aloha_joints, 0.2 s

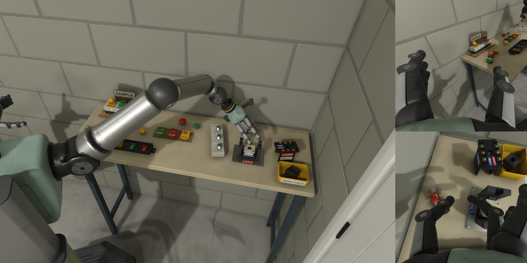R joints 4 126 -54 78 -55 1 -92, 157 -932 997, -28 -64 -72, -95 29 11, 25, tips 0 -22 145, 23 102 129, 0 20 146, -23 100 132. L joints 21 40 -6 130 -52 3 141, 506 54 1072, 41 -91 -7, -88 -37 -31, 126, tips 0 76 145, 23 -74 147, 0 -74 147, -23 -74 147. Torso joints 636. Base. Camera -627 -415 1853, 68 -23 -70, -31 -95 0
[0.371, 0.705, -0.101, 2.276, -0.916, 0.045, 2.465, 1.00, 0.000, 0.076, 0.145, 0.023, -0.074, 0.147, 0.000, -0.074, 0.147, -0.023, -0.074, 0.147, 0.071, 2.191, -0.940, 1.356, -0.956, 0.010, -1.605, 0.20, 0.000, -0.022, 0.145, 0.023, 0.102, 0.129, 0.000, 0.020, 0.146, -0.023, 0.100, 0.132, 0.636, 0.000, 0.000, 0.000]

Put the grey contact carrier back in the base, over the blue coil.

[0.372, 0.704, -0.102, 2.276, -0.916, 0.044, 2.465, 1.00, 0.000, 0.076, 0.145, 0.023, -0.074, 0.147, 0.000, -0.074, 0.147, -0.023, -0.074, 0.147, 0.084, 2.163, -0.950, 1.339, -0.817, -0.033, -1.691, 0.07, 0.000, -0.017, 0.143, 0.023, 0.102, 0.129, 0.000, 0.013, 0.144, -0.023, 0.101, 0.130, 0.636, 0.000, 0.000, 0.000]
